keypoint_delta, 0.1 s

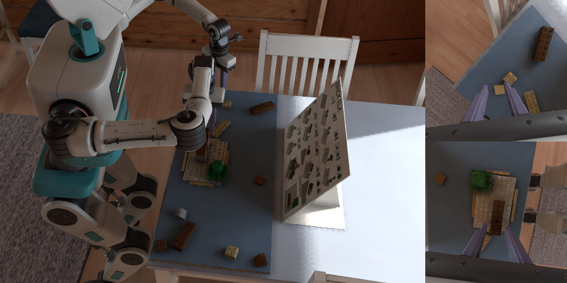R -21 1105 1099, 0 100 0, -99 0 15, 45. L 30 1139 1345, 0 100 0, 70 0 -71, 41. Base. Camera 1224, 1 73 68, 100 -1 0

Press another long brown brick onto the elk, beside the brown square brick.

R496493468500499498501499501 L500500500 B500500500
